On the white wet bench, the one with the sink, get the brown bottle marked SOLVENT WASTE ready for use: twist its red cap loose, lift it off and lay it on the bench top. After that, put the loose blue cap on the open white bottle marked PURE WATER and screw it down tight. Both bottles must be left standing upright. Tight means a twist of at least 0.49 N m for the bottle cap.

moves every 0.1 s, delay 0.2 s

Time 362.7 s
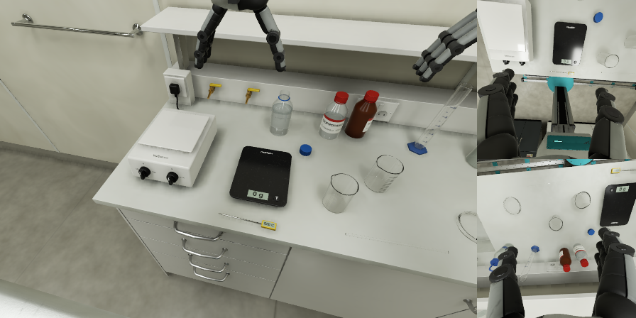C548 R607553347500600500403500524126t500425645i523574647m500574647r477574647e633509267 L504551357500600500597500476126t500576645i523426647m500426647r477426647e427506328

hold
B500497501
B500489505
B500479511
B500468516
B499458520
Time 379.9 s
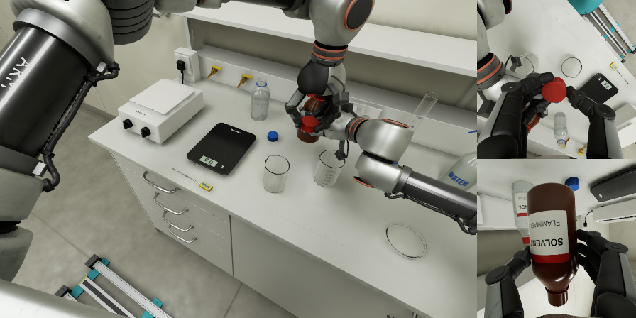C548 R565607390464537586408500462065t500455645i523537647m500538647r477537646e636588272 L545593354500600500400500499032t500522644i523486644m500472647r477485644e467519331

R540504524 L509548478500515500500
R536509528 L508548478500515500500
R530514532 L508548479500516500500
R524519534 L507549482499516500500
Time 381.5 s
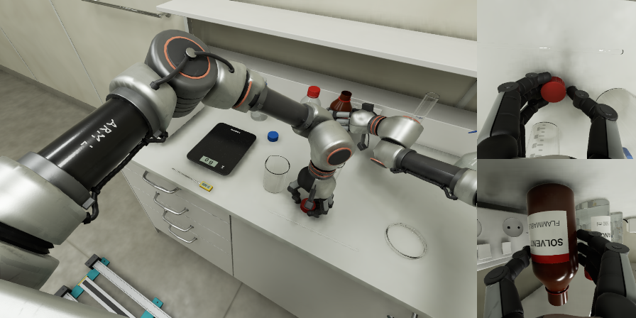C548 R594629418465537586408500462071t500452645i523540647m500540647r477540647e624584286 L552646337500600500414500551045t500529644i523478645m500466647r477476645e479548334

Rt500494500m500509500r500510500 Li500496501m500502500r500497501
Rt500498500r500506500 Lm500504500
Rt500499500i500504500m500504500r500503500 Lt500503500i500499500m500501500r500499500
Rr500502500
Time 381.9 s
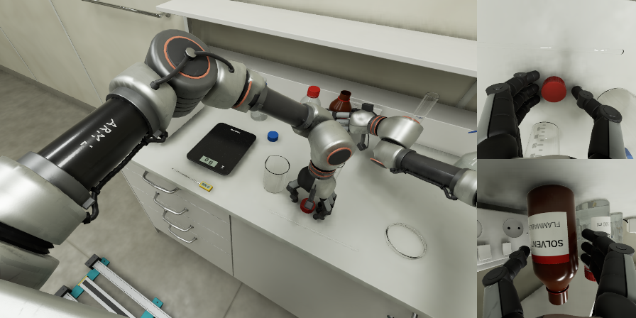C548 R594629418465537586407500462086t500446645i523550647m500550647r477550647e624584286 L552646337500600500414500551052t500535645i523466646m500464647r477466647e479548334

hold
hold
R500499498t500496500i500505500m500505500r500505500 L500498500
R502498495t500495500i500506500m500506500r500506500 L500494500
R505497489t500495500 L500486499
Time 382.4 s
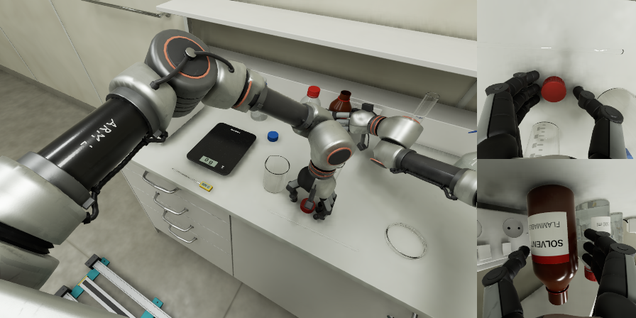C548 R594629418465537586407500462089t500446645i523552647m500552647r477552647e624584286 L552646337500600500414500551054t500537645i523464646m500465647r477465647e479548334

R509496480 L500476499
R511493472 L500466500
R510489466 L500458500500501500500
R502485468500502500500 L496457503
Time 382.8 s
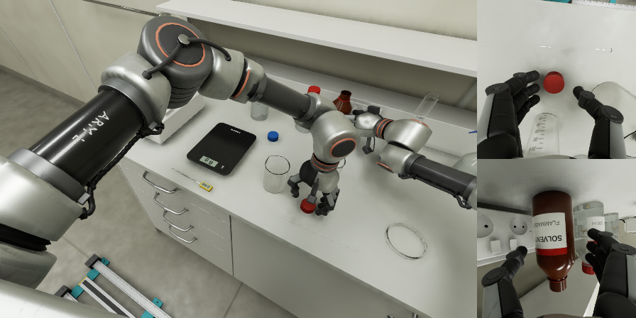C548 R597627409465538586407500462099t500441645i523557647m500558647r477557647e633585278 L552636337500600500414500550055t500537645i523464646m500465647r477465647e477541334

R489481475500504500500 L491461509
R474478484500505500500 L482472517500501500500
R461475492500507500500 L472483526
R455473496500509500500 L465492533499501500500
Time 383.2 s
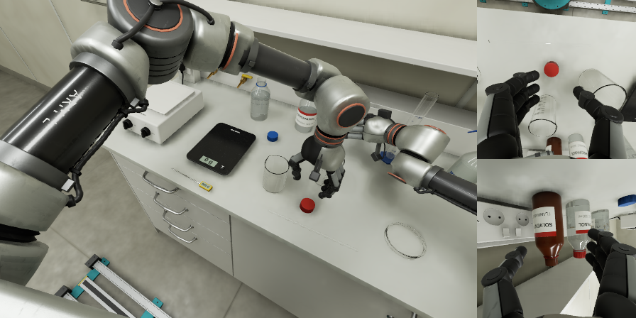C547 R594620399469538587406500466100t500441645i523557647m500558647r477557647e638588269 L549620340500600501414500551055t500537645i523464646m500464647r477465647e472533335

R453472498500509500500 L462498536
R452471498501509500500 L461500537500501501500
R453471497501509500500 L461500537
R454472497500509500500 L461500537500501500500
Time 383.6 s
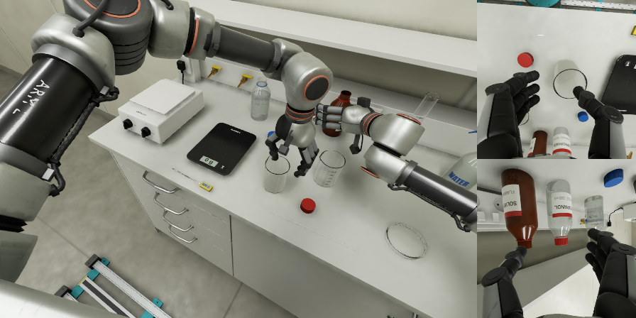C548 R573606397482538591402500481100t500441645i523558647m500558647r477557647e631595274 L532617356500600500415500553055t500537645i523464646m500464647r477465647e455531338

R454473497500509500500 L460501537500502500500
R459477498500508500500 L459501538
R468482498500506500500 L460501537e477503501
R480487499500504500500 L461500537501501500500
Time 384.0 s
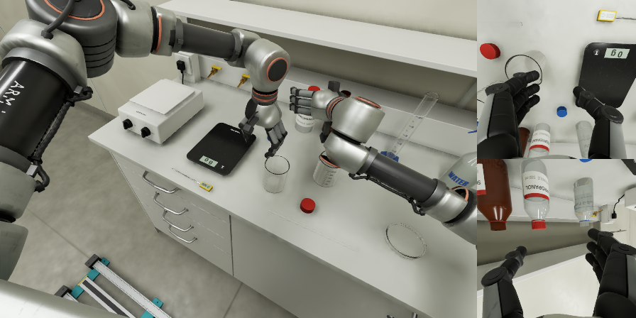C548 R554595395494537593400500493100t500441645i523558647m500558647r477557647e617596286 L514617373500600499416501555055t500537645i523464646m500464647r477464647e442534341

R491494499500502500500 L462499537
R497498500500501500500 L464503534500501501500
L468509530500501501500
L476514523
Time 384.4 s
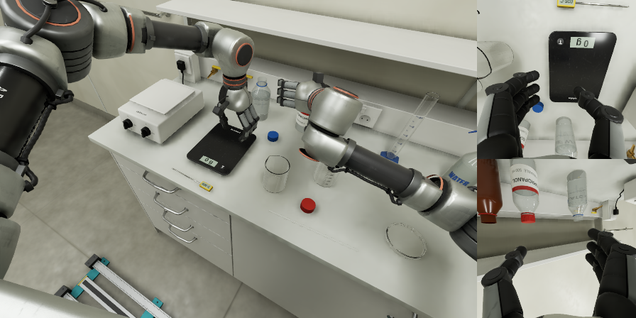C548 R548591395498537593400500498100t500441645i523558647m500558647r477557647e612595290 L498618389500600500417501556055t500537645i523464646m500464647r477465647e433537341

L485517515501501500500
L492515508
L497509503
L500505500
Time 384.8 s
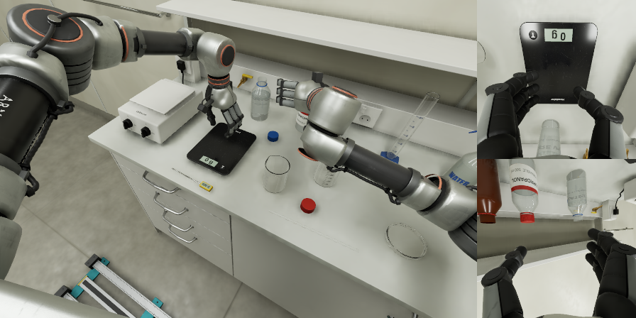C548 R548591395498537593400500498100t500441645i523558647m500558647r477557647e612595290 L490624396500600500418500557055t500537645i523464646m500464647r477465647e432541342

hold
hold
hold
B501502497
B503510487
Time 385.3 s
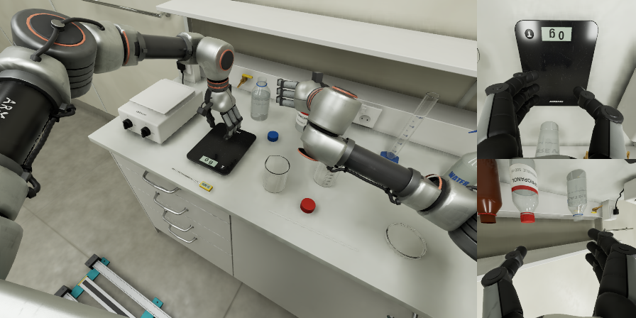C548 R548591395498537593400500498100t500441645i523558647m500558647r477557647e611595290 L490626396500600500418500557055t500537645i523464646m500464647r477465647e431543342

B506520474
B509530460
B510540449
B511548439
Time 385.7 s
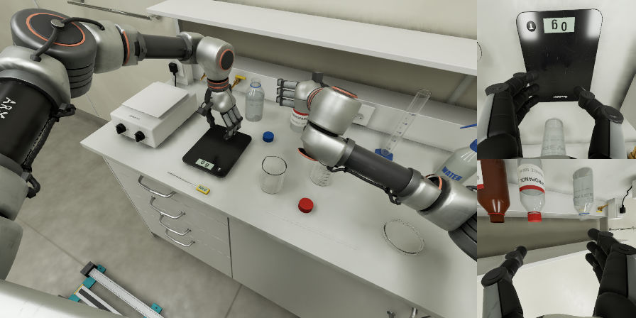C547 R548591395498537593400500498100t500441645i523558647m500558647r477557647e611595291 L490625396500600500418500557055t500537645i523464646m500464647r477465647e431543342

R499500500 B510554432
B507558428
B505560427
B502559428
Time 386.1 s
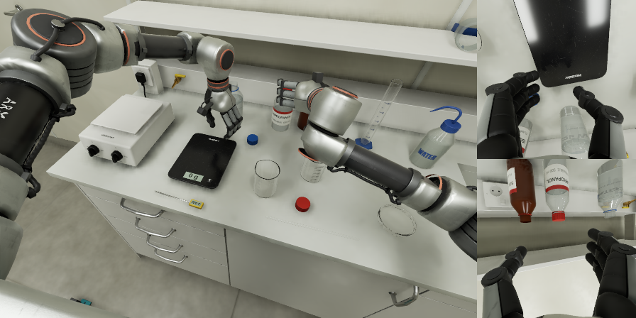C548 R548591395498537593400500498100t500441645i523558647m500558647r477557647e612595292 L490626396500600500418500557055t500537645i523464646m500464647r477465647e431543339

B498555432
B495549438
B494541447
B494532458
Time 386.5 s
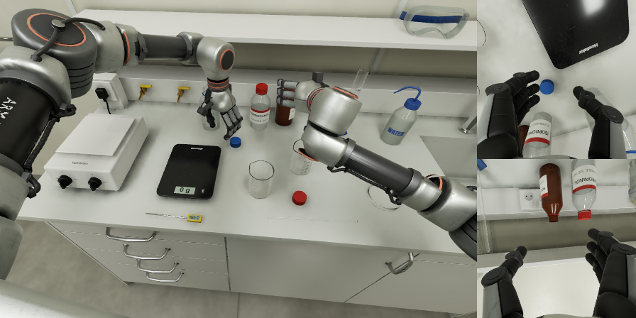C548 R548591395498538593400500497100t500441645i523558647m500558647r477557647e613595292 L490626396500600500418500557055t500537645i523464646m500464647r477465647e432543340

B495522471
B497511485
hold
hold
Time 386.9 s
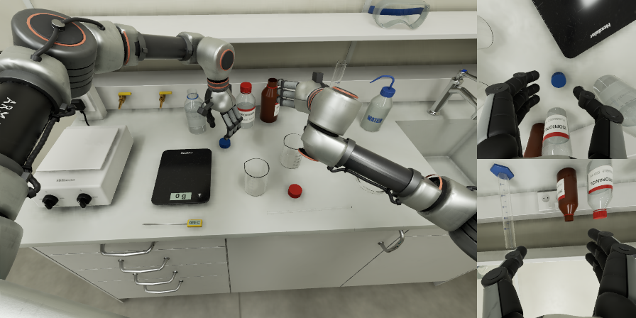C548 R548591395498537593400500498100t500441645i523558647m500558647r477557647e612595290 L490625396500600500418500557055t500537645i523464646m500464647r477465647e432543342

hold
hold
hold
L499506503
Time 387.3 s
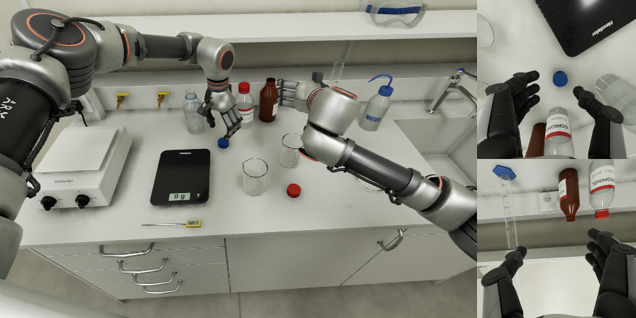C548 R548591395498537593400500498100t500441645i523558647m500558647r477557647e611595290 L490625396500600500418500557055t500537645i523464646m500464647r477465647e431543342

L500512506500501500500
L502518508
L501521509500502500500
L500517508
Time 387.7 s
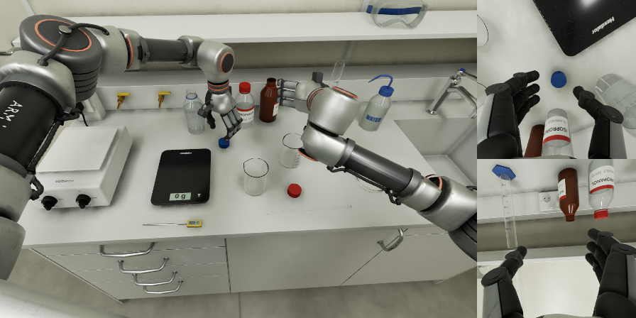C548 R548591395498537593400500498100t500441645i523558647m500558647r477557647e611595290 L490630399500600500418500558055t500537645i523464646m500464647r477465647e434547343

L500511506
L500506502
L501502500
hold
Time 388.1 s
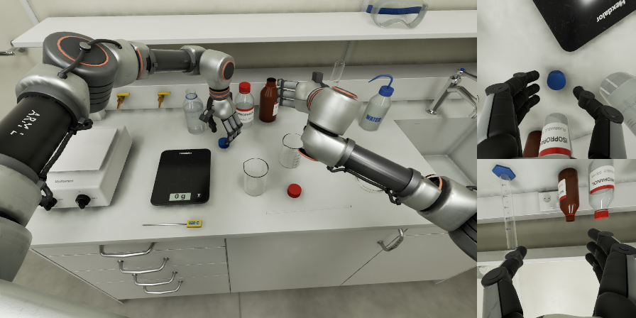C548 R548591395498537593400500498100t500441645i523558647m500558647r477557647e612595290 L490636401500600500419500559055t500537645i523464646m500464647r477465647e436552343

hold
L499504501
L499508502
L499514503
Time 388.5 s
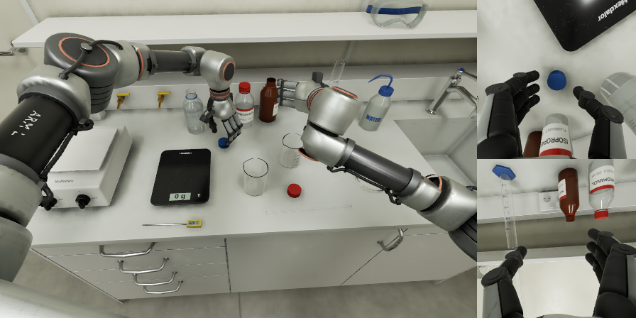C548 R548591395498537593400500498100t500441645i523558647m500558647r477557647e611595290 L490636401500600500419500559055t500537645i523464646m500464647r477464647e436552343

L499518503t500497500i500503500m500503500r500503500
L499518502t500491500i500508500m500509500r500508500
L500515501t500488500i500512500m500512500r500512500
L500509500t500488500i500512500m500512500r500512500
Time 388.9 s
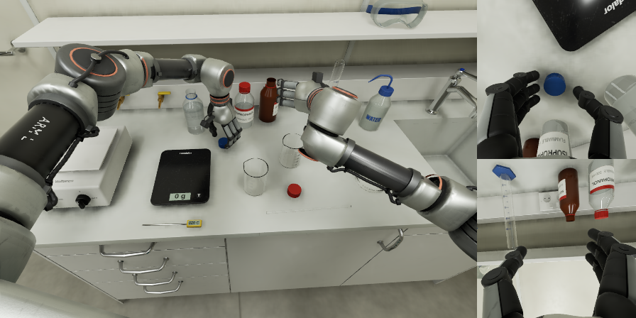C548 R548591395498537593400500498100t500441645i523558647m500558647r477557647e611595290 L490643402500600500419500559050t500535645i523467646m500467647r477467647e438557343

L500504500t500488500i500512500m500513500r500512500
Lt500495498i500501499m500503499r500502499
Lt500485494i500504498m500509497r500505498
Lt500474488i500508496m500515494r500508496
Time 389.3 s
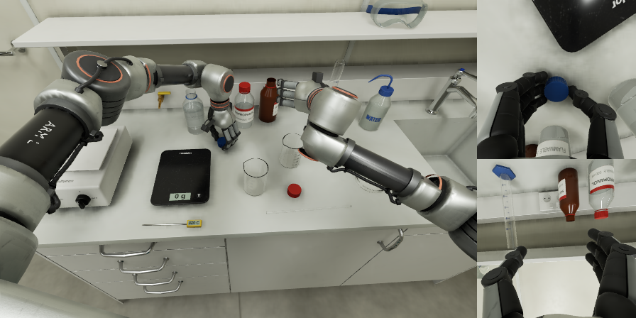C548 R548591395498537593400500498100t500441645i523558647m500558647r477557647e612595290 L490645403500600500419500559034t500527646i523479646m500475648r477480647e439559343

Lt500473488i500511497m500519494r500511496
Lt500474488i500511497m500525492r500511496
Lt500476490i500508498m500528491
Li500506498
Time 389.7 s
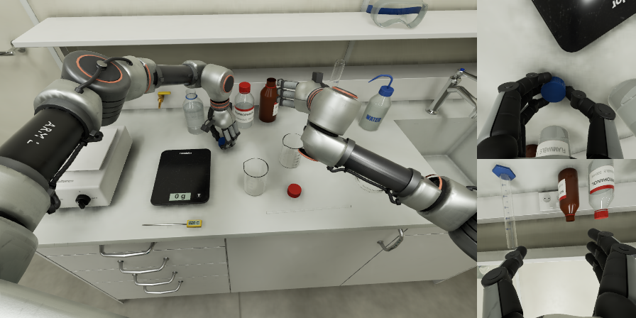C548 R548591395498537593400500498100t500441645i523558647m500558647r477557647e612595290 L490646403500600500419500559032t500521643i523485644m500471647r477483644e439559343

Lr500510497
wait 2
L500500500
L500496500
L500490499
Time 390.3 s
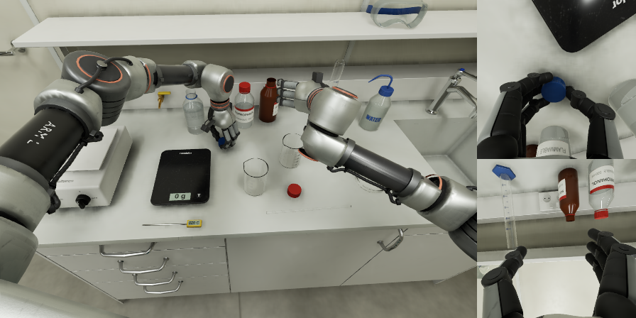C548 R548591395498537593400500498100t500441645i523558647m500558647r477557647e612595290 L490646402500600500419500559032t500521643i523486644m500472647r477484645e439559343

L498479499500498500500
L495470497500496500500
L490462493500492500500
L485457490500488500500
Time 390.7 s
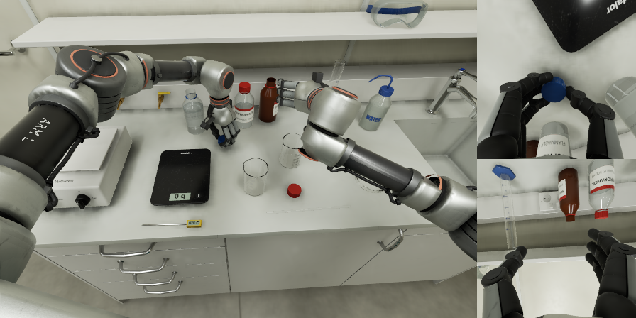C548 R548591395498537593400500498100t500441645i523558647m500558647r477557647e611595290 L489639402500600500418500557032t500521643i523486644m500471647r477483645e435553343

L481455488499484500500
L479455486499482500500
L478454486499481500500e469474489
L478454485499481500500
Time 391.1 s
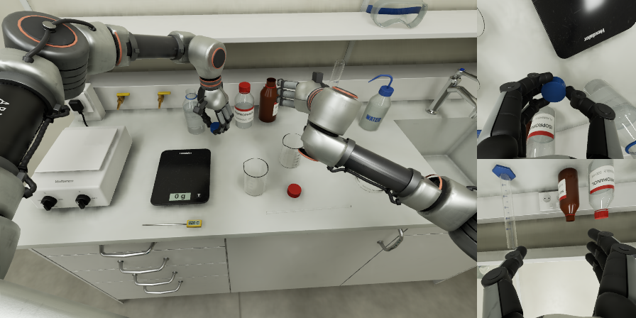C548 R548591395498537593400500498100t500441645i523558647m500558647r477557647e612595290 L482620397500600501408500540032t500521643i523486644m500471647r477483645e423538340

L478454485499481500500
L478454485499480500500
L478454485499480500500
L478455486499481500500
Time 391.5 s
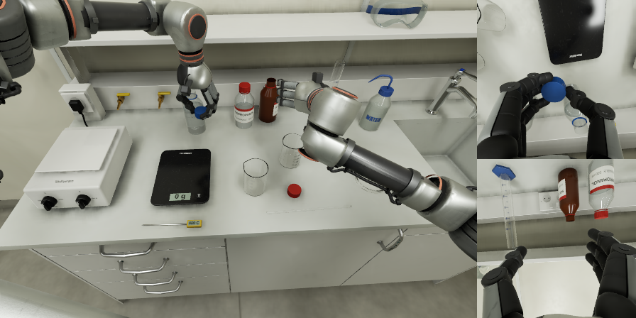C548 R548591395498537593400500498100t500441645i523558647m500558647r477557647e612595290 L473600391500600501401500512032t500521643i523486644m500471647r477483645e410528334

L480459487499483500500
L483466489499486500500
L489477493499490501500
L494486496499494501500
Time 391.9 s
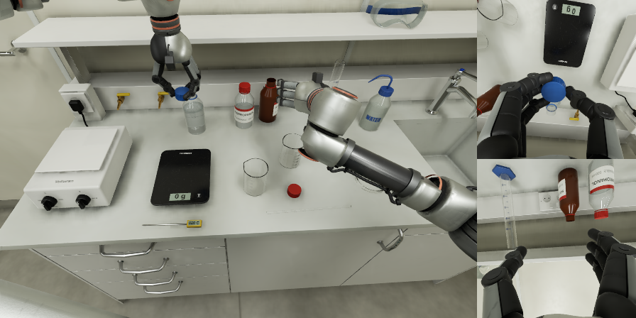C548 R548591395498537593400500498100t500441645i523558647m500558647r477557647e612595290 L463582385501600501401501485032t500521643i523486644m500471647r477483645e402519327

L497494499
L499499500500499500500
Lt500477491m500528490r500510496
hold
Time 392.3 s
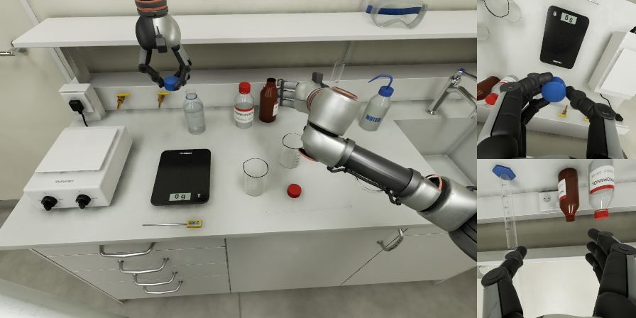C548 R548591395498537593400500498100t500441645i523558647m500558647r477557647e611595290 L461576383500600500403500477032t500521643i523486644m500471647r477483645e400518326

B500500501
B498508511
B494523528
B489537545
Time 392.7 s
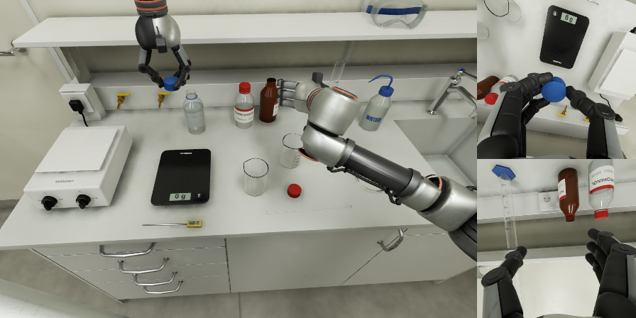C548 R548591395498537593400500498100t500441645i523558647m500558647r477557647e612595290 L461576383500600500403500477032t500521644i523486644m500472647r477484645e400518326

B488544553
B492543552
B495534540
B497518522
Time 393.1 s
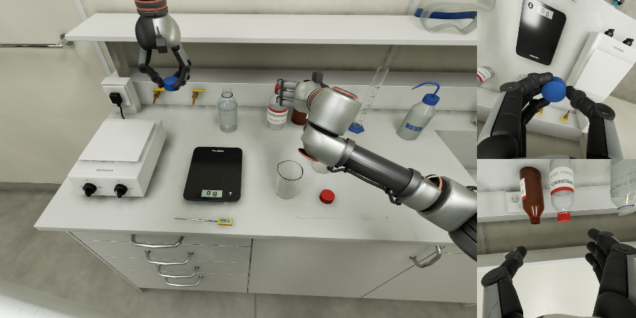C548 R548591395498537593400500497100t500441645i523558647m500558647r477557647e609595293 L461577383500600500403500477032t500521644i523486644m500472647r477484645e397518324

hold
hold
hold
hold
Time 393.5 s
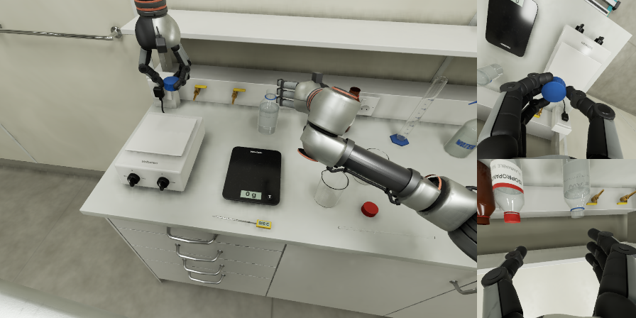C548 R548591395498537593400500498100t500441645i523558647m500558647r477557647e612595290 L461576383501600500403501477032t500522644i523486644m500472647r477484645e401518326

hold
hold
hold
hold
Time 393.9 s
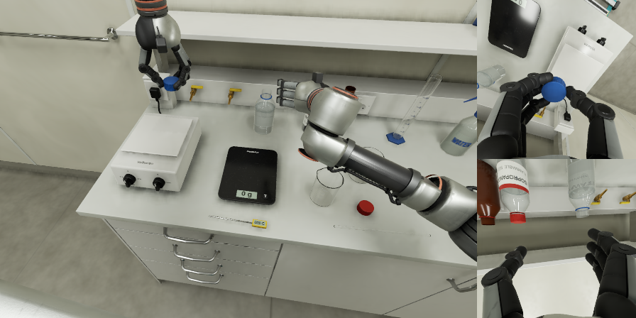C548 R548591395498537593400500498100t500441645i523558647m500558647r477557647e612595290 L461577383500600500403500477032t500522644i523486644m500472647r477484645e401518326

hold
R498501500t500501500i500501500
R495505499i500499500m500499500r500499500 L501501501
R492511498 L505501501
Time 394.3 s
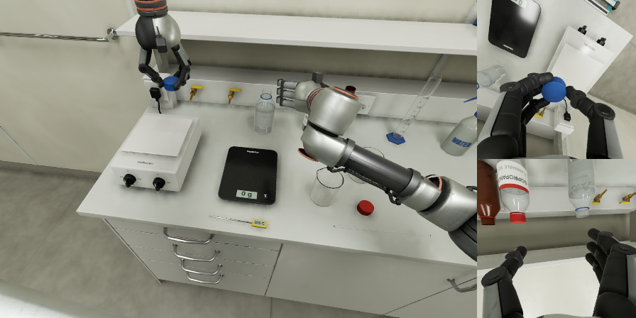C548 R548591395498537593400500498100t500441645i523558647m500558647r477557647e611595290 L461576383500600500403500477032t500522644i523486644m500472647r477484645e400518326

R486522497 L512501501
R479532496 L517502502
R473538495 L520503503
R471541495 L520504503
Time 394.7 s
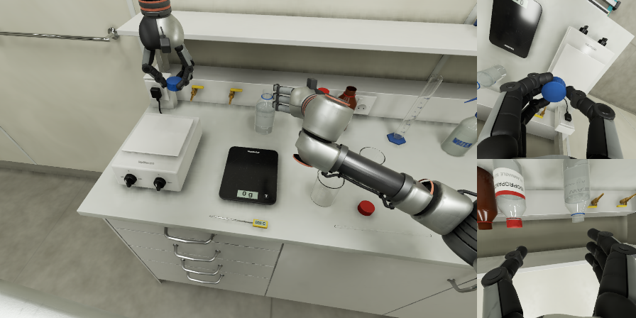C548 R544596395498537593400500498098t500441645i523557647m500557647r477557647e609599290 L463577384500600500403500477032t500522644i523486644m500472647r477484645e403518327

R473541501 L521504503
R478537508 L521503503
R486530513e482506503 L518502502
R493521515 L514502502
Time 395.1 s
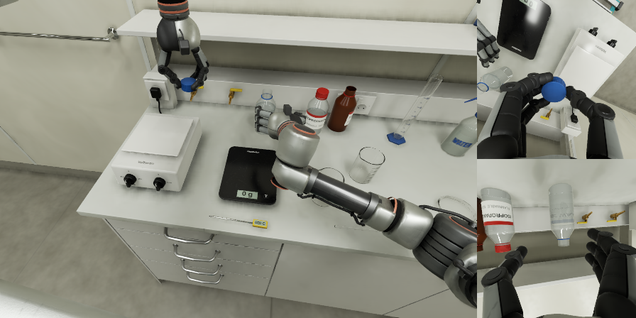C548 R531616394498537593400500498098t500441645i523557647m500557647r477557647e596610289 L474578385500600500403500477032t500522644i523486644m500472647r477484645e412518331

R497511512 L508501501
R498505507 L503500500
L500500500
hold
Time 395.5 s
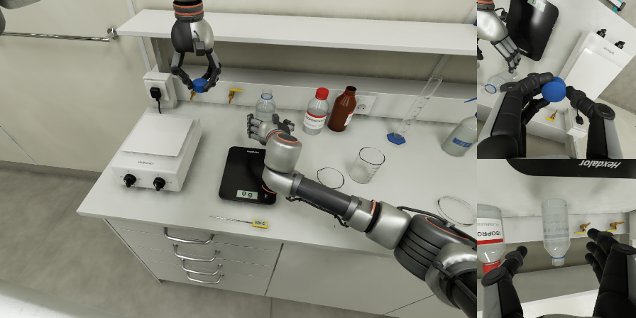C548 R528623399498537593400500498098t500441645i523557647m500557647r477557647e592610290 L478579385500600500403500477032t500522644i523486644m500472647r477484645e415518332

hold
hold
R500501505
R500502512 L500500500t500477491m500529489
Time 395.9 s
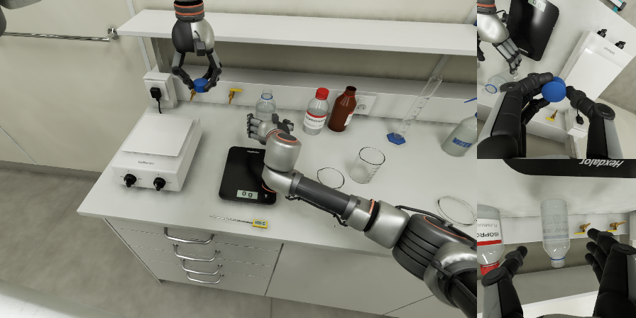C548 R528624400498537593400500498098t500441645i523557647m500557647r477557647e592610290 L479579386500600500403500477032t500522644i523486644m500472647r477484645e415518332

R499505521
R499507529
R500508533
R499508532t500502500i500499500m500498500r500498500
